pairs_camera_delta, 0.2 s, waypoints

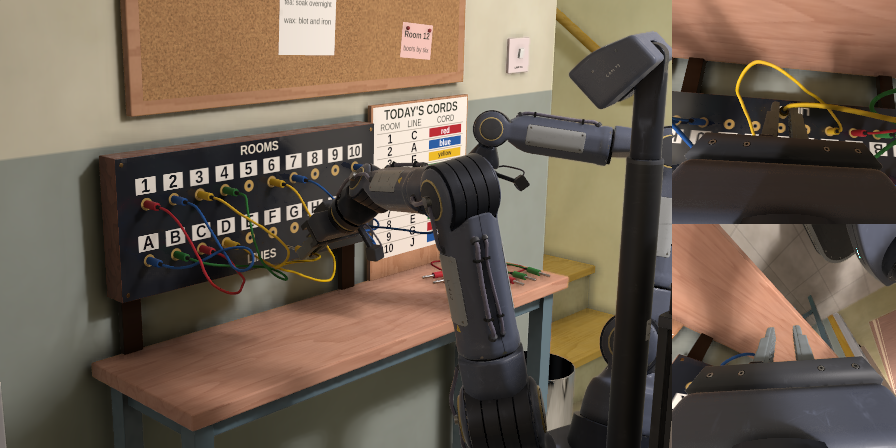R 220 34 1793, -30 94 18, 16 23 -96, 25. L -52 51 1775, -53 50 69, -72 17 -68, 12. Base. Camera 630, 0 -97 -24

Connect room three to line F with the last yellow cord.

R: position x=+0 y=+0 z=+0 | L: position x=-3 y=-10 z=+0 grip=-12 | base forward=+0 left=+0 turn_left=+0.0
